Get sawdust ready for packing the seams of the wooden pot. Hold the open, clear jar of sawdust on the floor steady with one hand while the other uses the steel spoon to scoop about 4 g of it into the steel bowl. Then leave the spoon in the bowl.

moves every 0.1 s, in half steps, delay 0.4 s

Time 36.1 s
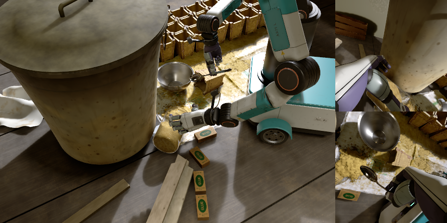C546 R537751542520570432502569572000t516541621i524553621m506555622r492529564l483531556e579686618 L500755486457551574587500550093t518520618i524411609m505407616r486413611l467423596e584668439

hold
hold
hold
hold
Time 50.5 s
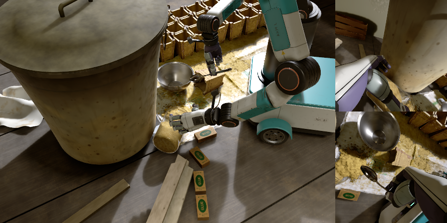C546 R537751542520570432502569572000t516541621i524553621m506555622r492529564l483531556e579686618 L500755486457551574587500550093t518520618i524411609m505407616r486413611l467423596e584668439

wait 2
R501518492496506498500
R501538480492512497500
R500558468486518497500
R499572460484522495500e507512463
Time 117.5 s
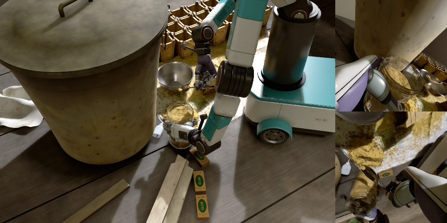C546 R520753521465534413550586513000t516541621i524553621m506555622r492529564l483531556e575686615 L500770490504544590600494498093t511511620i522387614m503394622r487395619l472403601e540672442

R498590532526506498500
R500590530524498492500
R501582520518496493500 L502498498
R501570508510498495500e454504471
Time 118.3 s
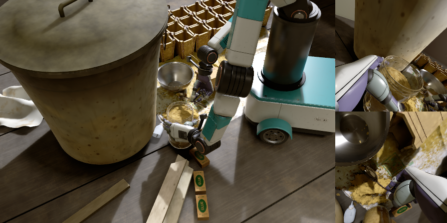C546 R516784534447555436548582531000t516541621i524553621m506555622r492529564l483531556e584691591 L500770490505544590600494498093t511511620i522387614m503394622r487395619l472403601e540672442

R495498480502466500500
R494498478500464500500
R492498476498464500500e454494499
R495496480496468502500e460494503
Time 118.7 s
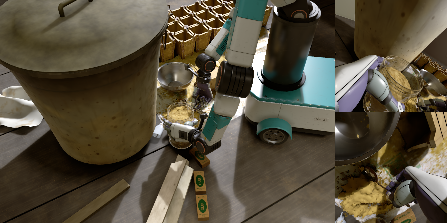C546 R516795533454558433546580538000t516541621i524553621m506555622r492529564l483531556e574691587 L500770490504544590600494498093t511511620i522387614m503394622r487395619l472403601e540672441

R497490488487484511500e495498514
R501484492475500518500e524504526
R504482496471506522500e532504532
R502476498472508522500e531502534 L500498500
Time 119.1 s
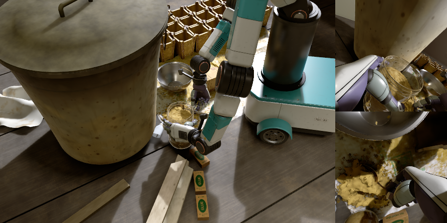C546 R515795528472558423535580548000t516541621i524553621m506555622r492529564l483531556e566690587 L500770490505544590600494498093t511511620i522387614m503394622r487395619l472403601e540672442

R506458506474502524500
R515436509478494526500 L500498498
R521426511482492525500 L500498498
R519430511484492523500
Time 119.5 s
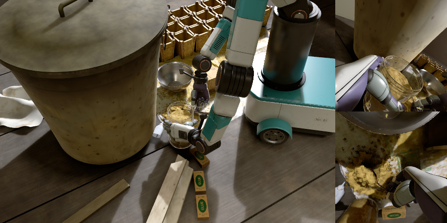C546 R515792525471542414522590537000t516541621i524553621m506555622r492529564l483531556e568690591 L500770490505544590600494498093t511511620i522387614m503394622r487395619l472403601e540672442

R515446509487494517500
R510464505491496511500
R506480504
hold
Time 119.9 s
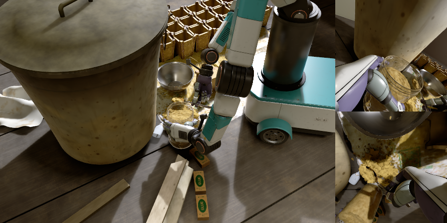C546 R517779526467522408504598522000t516541621i524553621m506555622r492529564l483531556e578689604 L500770490504544590600494498093t511511620i522387614m503394622r487395619l472403601e540672442

hold
R500500500498500502500
hold
hold
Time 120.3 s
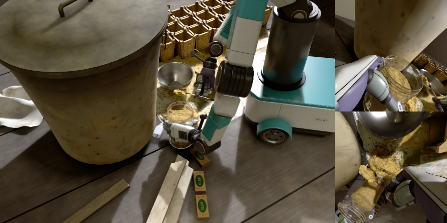C546 R520771528468513406495599515000t516541621i524553621m506555622r492529564l483531556e582687612 L500770490504544590600494498093t511511620i522387614m503394622r487395619l472403601e540672442

Rt503511496m500495498
R500498500 L500498500
hold
hold
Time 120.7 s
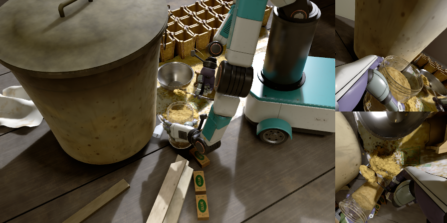C546 R519771528468512406494599514000t516541621i524553621m506555622r492529564l483531556e581687612 L500770490505544590600494498093t511511620i522387614m503394622r487395619l472403601e540672442

L498498502
hold
hold
hold
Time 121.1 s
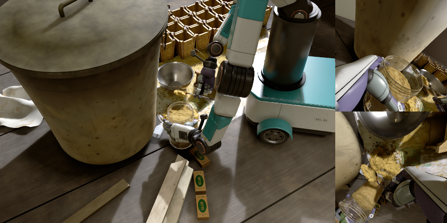C546 R520771528468512406494599514000t517541621i524553621m506554622r492529564l483531556e581687612 L500770490504544590600494498093t511511620i522387614m503394622r487395619l472403601e540672442

hold
R505484486500496498500
R508468469500494496500
R511454457500494496500 L500498498
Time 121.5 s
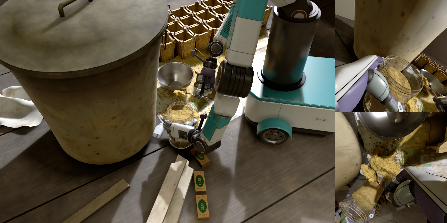C546 R520771528468512406495599514000t517541621i524554621m506554622r492529564l483531556e581687612 L500770490505544590600494498093t511511620i522387614m503394622r487395619l472403601e540672442

R514444449500492494500
R516438443499490492500
R514438439499492490500t501512495m500497499
R505446437497494486500
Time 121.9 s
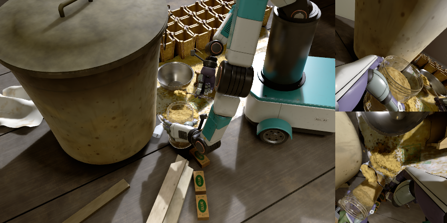C546 R520767525470512405496599514000t517541621i524554621m506554622r492529564l483531556e583688611 L500770490505544590600494498093t511511620i522387614m503394622r487395619l472403601e540672442

R499454434493496480500
R491464434490498475500
R487472433490498469500
R483476435490500467500e452508451
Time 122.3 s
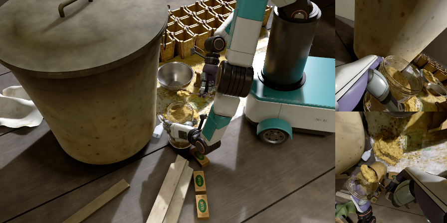C546 R524755513477514404501599514000t517541621i524554621m506554622r492529564l483531556e589688606 L500770490505544590600494498093t511511620i522387614m503394622r487395619l472403601e540672442

R484478443490502467500e453504455
R485484463488502469500
R485488481488506469500
R484492495486508469500
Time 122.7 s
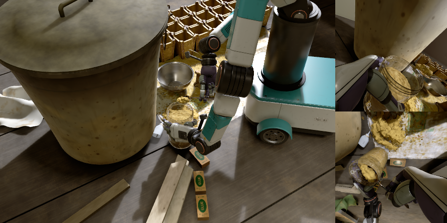C546 R523747498481511402520598508000t516541621i524554621m507555623r492529564l483531556e584690595 L500770490504544590600494498093t511511620i522387614m503394622r487395619l472403601e540672442

R486494501486508471500
R484496503486508471500
R484494503486508471500
R486494503486508471500
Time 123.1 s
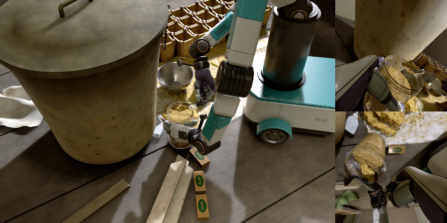C546 R519743489481507402544590498000t516541621i524554621m507555623r492529564l483531556e576691588 L500770490504544590600494498093t511511620i522387614m503394622r487395619l472403601e540672442

R486494503486508469500
R486496503486508469500
R486494503486510471500
R486494505486510471500e480498499
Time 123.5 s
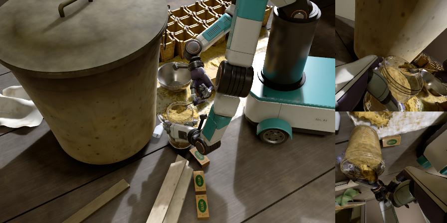C546 R515742490475502403562577485000t516541621i524554621m507555623r492529564l483531556e573691585 L500770490505544590600494498093t511511620i522387614m503394622r487395619l472403601e540672442

R484494505486508471500e472498506
R486496505486508473500e472498508
R490494503488508477500t502512495i498493498m499495498e476496506
R492496503493504482500e482496505
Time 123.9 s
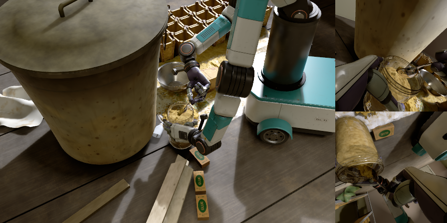C546 R512741490469498405577558473000t516541621i524553621m507555623r492529564l483531556e570690582 L500770490504544590600494498093t511511620i522387614m503394622r487395619l472403601e540672442

R496496500495502490500e486498505 L502498500
R504494500500498502500 L502498498
R508486503505492512500e498500522
R512480505507488520500e498502532
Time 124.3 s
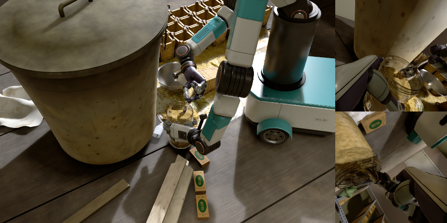C546 R509740491463495407584540464000t516541621i524553621m507555623r492529564l483531556e564689583 L500770490505544590600494498093t511511620i522387614m503394622r487395619l472403601e540672442

R514472505510484525500
R519470507510482529500
R519474515512482529500
R522490532516484527500 L500498500
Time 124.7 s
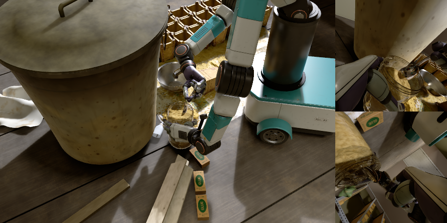C546 R509738491463495407586536463000t516541621i524553621m506555623r492529564l483531556e562689586 L500770490505544590600494498093t511511620i522387614m503394622r487395619l472403601e540672442

R528502548518484525500
R530510556520484525500
R530512558520486527500e520494551
R528518558522490526500
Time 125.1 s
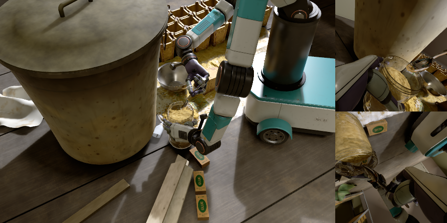C546 R513733493476497403580557479000t516541621i524553621m506554623r492529564l483531556e563689594 L500770490505544590600494498093t511511620i522387614m503394622r487395619l472403601e540672442

R526526556524496524500
R518536549526506520500
R511544539523516516500
R504548530521522515500
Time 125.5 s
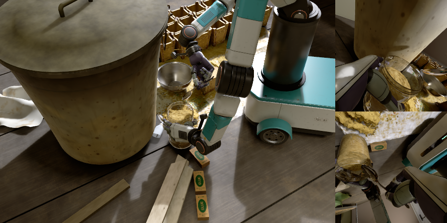C546 R520735505487508401568573497000t516541621i524553621m506554623r492529564l483531556e566688606 L500770490504544590600494498093t511511620i522387614m503394622r487395619l472403601e540672442

R502548526521526515500e553506488
R500548522521528513500e570510467
R500550522521528513500e578510448
R500552522521528513500e580506436
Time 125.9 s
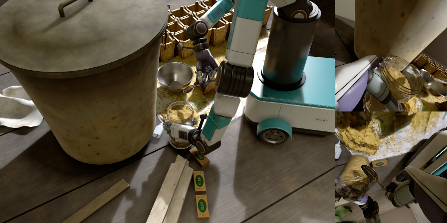C546 R524743516481524405556582510000t516541621i524553621m506554623r492529564l483531556e573687614 L500770490504544590600494498093t511511620i522387614m503394622r487395619l472403601e540672442

R500554522523528512500e573502429 L500498500
R500564526525524510500e550502436
R500576530524520506500e522502448
R500586532524512500500e493506460
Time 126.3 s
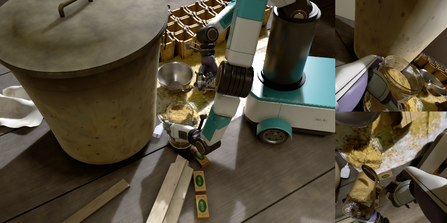C546 R523753521463534414550586512000t516541621i524553621m506554623r492529564l483531556e587688609 L500770490505544590600494498093t511511620i522387614m503394622r487395619l472403601e540672441

R502588530524502494500e470508468
R500584526519496491500e456508471
R501576518515496491500e452508471 L500498500
R500564506e456506473
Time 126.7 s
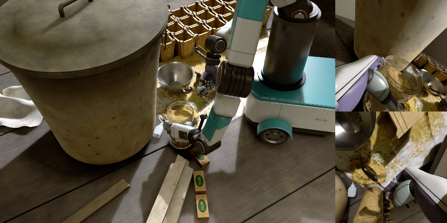C546 R522767527445544429545587518000t516541621i524553621m506554623r492529564l483531556e598689596 L500770490504544590600494498093t511511620i522387614m503394622r487395619l472403601e540672442

R500550496504496500500e460504477 L500498498
R499526490502484500500
R499506486500474500500
R499498482500468500500
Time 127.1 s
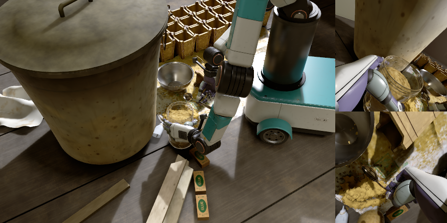C546 R522786534446556437549582531000t516541621i524553621m506554623r492529564l483531556e589690589 L500770490505544590600494498093t511511620i522387614m503394622r487395619l472403601e540672442

R497498480500466498500
R497498480500464498500 L500498500
R498498478500464500500e456498505 L500498500
R498498478498466502500e458496505
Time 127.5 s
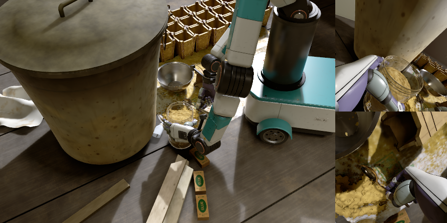C546 R523795532454558433546580538000t516541621i524553621m506555623r492529564l483531556e581691587 L500770490505544590600494498093t511511620i522387614m503394622r487395619l472403601e540672442

R497496482494470504500
R499490488485484509500
R502484494475500516500
R504482498469508518500
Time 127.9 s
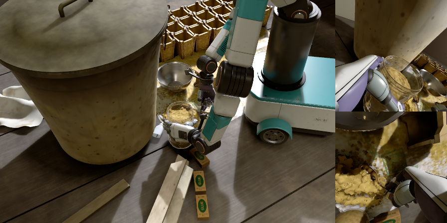C546 R523795527473558423534580549000t516541621i524553621m506555623r492529564l483531556e573691588 L500770490504544590600494498093t511511620i522387614m503394622r487395619l472403601e540672442

R502478500469508520500
R506458506474502522500
R515436509478498524500
R521428509480496524500
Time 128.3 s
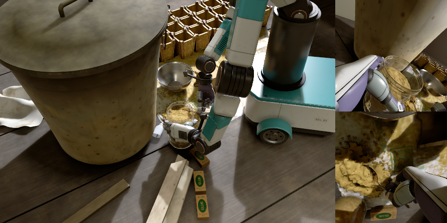C546 R523793524479548415522587544000t516541621i524553621m506554623r492529564l483531556e572691590 L500770490504544590600494498093t511511620i522387614m503394622r487395619l472403601e540672442

R519430509481496521500
R513444507487496517500
R510462503491498511500
R504480502494498506500
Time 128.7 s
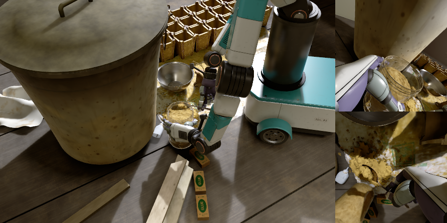C546 R524784524472526408508597525000t516541621i524553621m506554623r492529564l483531556e580690601 L500770490504544590600494498093t511511620i522387614m503394622r487395619l472403601e540672442

L500498500
R500498500
L498498500
L500498500
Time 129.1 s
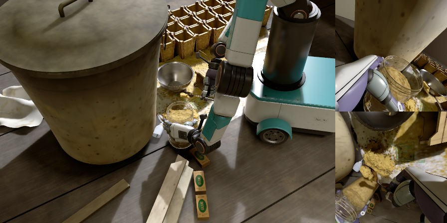C546 R527772526472514405496599516000t516541621i524553621m506554623r492529564l483531556e587688611 L500770490505544590600494498093t511511620i522387614m503394622r487395619l472403601e540672442

R498500500
hold
hold
hold
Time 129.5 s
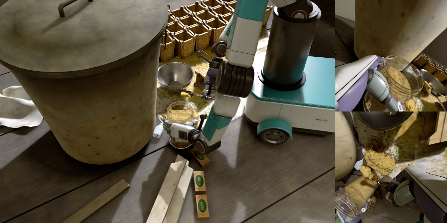C546 R528771526472512405494599514000t516541621i524553621m506554623r492529564l483531556e587687612 L500770490505544590600494498093t511511620i522387614m503394622r487395619l472403601e540672442

hold
R499482484500498498500 L500498498
R498462468500496496500
R495444454500496496500
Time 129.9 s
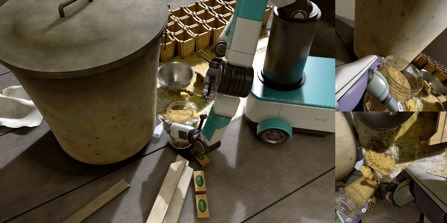C546 R527771526472512405494599514000t516541621i524553621m506554623r492529564l483531556e586687612 L500770490505544590600494498093t511511620i522387614m503394622r487395619l472403601e540672442

R492434448500494494500
R490432441499494490500e504506472
R490438439497496486500
R487448433494496478500
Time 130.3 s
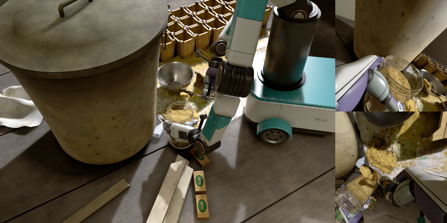C546 R527767522474512404495599514000t516541621i524553621m506554623r492529564l483531556e589688610 L500770490505544590600494498093t511511620i522387614m503394622r487395619l472403601e540672442

R485460431492498473500 L500498500
R483466429490498469500
R483474433488500467500 L500498498
R482478443487502465500e453504455
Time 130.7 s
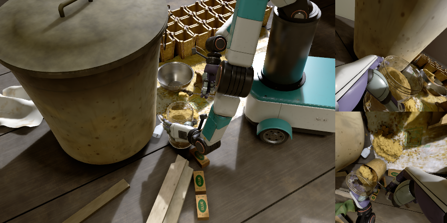C546 R526754512478514403501599514000t516541621i524553621m506554623r492529564l483531556e591689603 L500770490505544590600494498093t511511620i522387614m503394622r487395619l472403601e540672442

R483482455487504465500
R482488477486506467500
R486494497486508469500t501512495i498495498m500495497
R484496505486508469500
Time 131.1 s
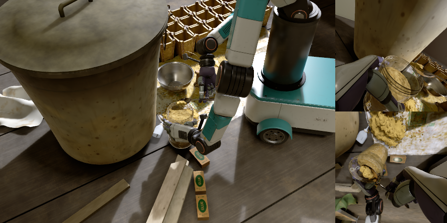C546 R522745495482511402526596506000t516541621i524553621m506554623r492529564l483531556e583691591 L500770490504544590600494498093t511511620i522387614m503394622r487395619l472403601e540672442

R484494505484508467500
R484494503484510467500
R484494503486510469500
R484494503486510469500
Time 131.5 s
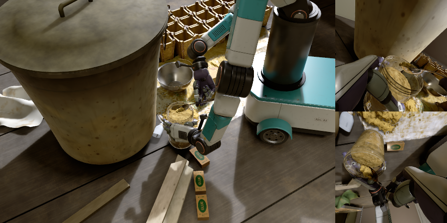C546 R518743489479505402550587494000t516541621i524553621m506554622r492529564l483531556e576691585 L500770490504544590600494498093t511511620i522387614m503394622r487395619l472403601e540672442

R484494503484508469500e476498498
R486494505484508469500e470496506
R484494505486510469500e471496508
R486494503486508471500e472496506
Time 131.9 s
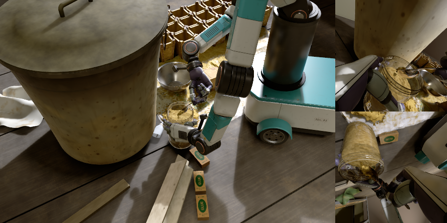C546 R515742490474500404567572482000t516541621i523554621m506554622r492529564l483531556e572691583 L500770490504544590600494498093t511511620i522387614m503394622r487395619l472403601e540672442

R488496503488506473500e474496506 L500498500
R492496503491506481500e482496505
R494496502495504490500e490498507 L498498502
R500492504500498502500
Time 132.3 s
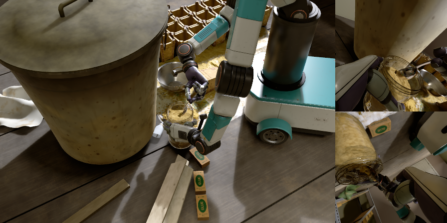C546 R510740491466496406581549468000t516541621i523554621m506554622r492529564l483531556e567690583 L500770490504544590600494498093t511511620i522387614m503394622r487395619l472403601e540672442

R506486506505492512500
R512478505507488520500
R516472505510484525500
R519472509512482529500
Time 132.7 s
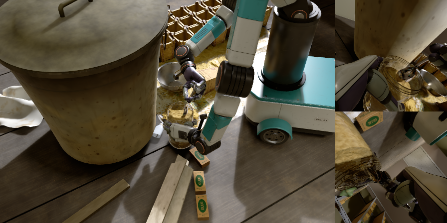C546 R509739491461495408586534462000t516541621i523554621m506554622r492529564l483531556e563689584 L500770490504544590600494498093t511511620i522387614m503394622r487395619l472403601e540672442

R523476514514482529500
R526490532516482529500
R530504552518482527500
R530510560520484527500
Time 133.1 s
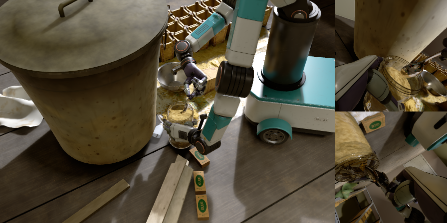C546 R511735492470496405584547471000t516541621i523554621m506554622r492529564l483531556e563690589 L500770490505544590600494498093t511511620i522387614m503394622r487395619l472403601e540672442

R531512562522486526500 L500498500
R529518568522488526500
R530522574520488529500
R524526582518492529500
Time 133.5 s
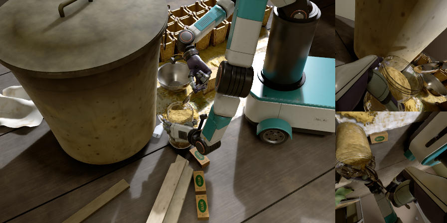C546 R517733499483503401574567489000t516541621i523554621m506554622r492529564l483531556e565689600 L500770490505544590600494498093t511511620i522387614m503394622r487395619l472403601e540672442

R521532591516498529500
R517536595512502529500
R515538593512502529500
R515538593512502529500 L500494500
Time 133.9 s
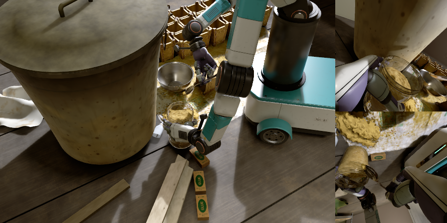C546 R524738514491516402558581508000t516541621i523554621m506554622r492529564l483531556e570687614 L500770490504544590600494498093t511511620i522387614m503394622r487395619l472403601e540672442

R515536593512504529500 L500492500
R514534587512504527500 L500492500
R513530575510502523500 L500494500
R510522555507502518500 L500492498
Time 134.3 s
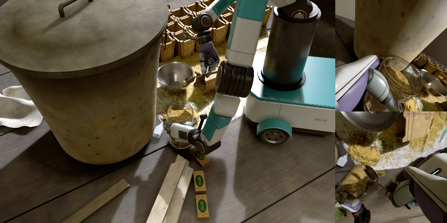C546 R527746535486525404539590518000t516541621i523554621m506554622r492529564l483531556e581681628 L500770490504544590600494498093t511511620i522387614m503394622r487395619l472403601e540673442

R504512534505502512500
R503506516 L502494498
L500498500
L498498502
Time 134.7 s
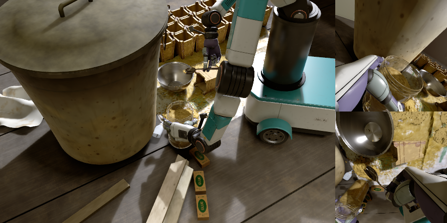C546 R530754554479529407520595525000t516541621i523554621m506554622r492529564l483531556e590675637 L500769490505544590600494498093t511511620i522387614m503394622r487395619l472403601e540671440

R500498500
hold
hold
hold
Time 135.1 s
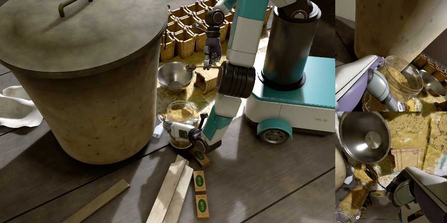C546 R531756559477530407516595527000t516541621i523554621m506554622r492529564l483531556e592673639 L500768489504544590600494498093t511511620i522387614m503394622r487395619l472403601e541671439

L500498498
hold
hold
R500498500
